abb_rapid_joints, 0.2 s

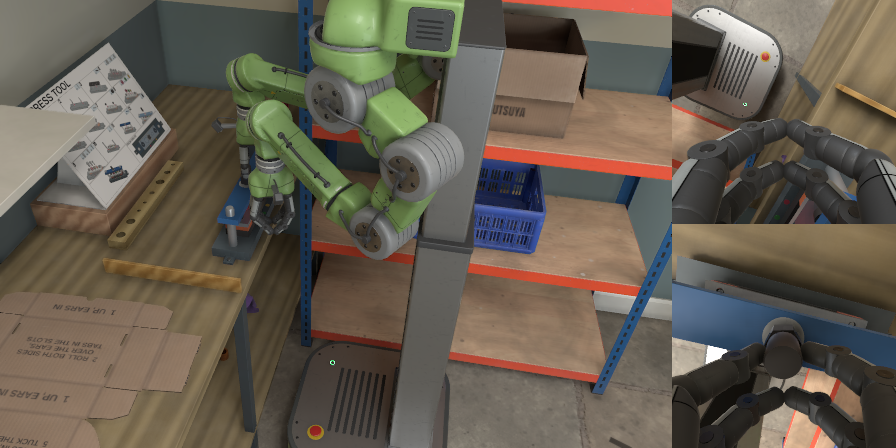R joints -18 -57 95 71 54 -140 146, 358 -108 159, 0 0 -100, 27 -96 0, 23, tips 18 -20 147, 18 20 146, -18 7 143, -18 -8 143. L joints -31 -66 74 107 114 155 -11, 252 97 163, 0 0 -100, 91 41 0, 0, tips 18 8 145, 18 -5 146, -18 -6 146, -18 7 146. Torso joints 760. Base. Camera -55 1106 985, 13 -78 -62, -98 -19 3
T_ROB_R: MoveAbsJ [-17.9,-56.9,94.9,71.4,54.2,-140.4,146.3], vmax, fine, tool0;
T_ROB_R: g_MoveTo 23.4;
T_ROB_R: Set_thumb [18.4,-19.8,146.5];
T_ROB_R: Set_index [18.4,19.6,146.5];
T_ROB_R: Set_middle [-18.4,6.8,143.1];
T_ROB_R: Set_ring [-18.4,-7.5,143.0];
T_ROB_L: MoveAbsJ [-30.5,-65.6,73.9,107.3,113.7,155.0,-11.3], vmax, fine, tool0;
T_ROB_L: g_MoveTo 0.0;
T_ROB_L: Set_thumb [18.4,8.4,145.3];
T_ROB_L: Set_index [18.4,-4.6,146.4];
T_ROB_L: Set_middle [-18.4,-6.1,146.1];
T_ROB_L: Set_ring [-18.4,6.9,146.0];
Set_torso [759.6];
Set_base [0.0,0.0,0.0];

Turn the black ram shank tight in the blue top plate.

T_ROB_R: MoveAbsJ [-16.5,-54.3,91.6,73.3,56.6,-143.3,126.8], vmax, fine, tool0;
T_ROB_R: g_MoveTo 26.5;
T_ROB_R: Set_thumb [18.4,-21.8,146.6];
T_ROB_R: Set_index [18.4,21.4,146.4];
T_ROB_R: Set_middle [-18.4,8.8,143.1];
T_ROB_R: Set_ring [-18.4,-9.9,143.0];
T_ROB_L: MoveAbsJ [-30.5,-65.5,73.8,107.2,113.8,155.0,-11.3], vmax, fine, tool0;
T_ROB_L: Set_thumb [18.4,5.5,144.4];
T_ROB_L: Set_index [18.4,-1.4,144.3];
T_ROB_L: Set_middle [-18.4,-2.4,144.0];
T_ROB_L: Set_ring [-18.4,2.9,144.5];
Set_base [0.0,0.2,0.0];
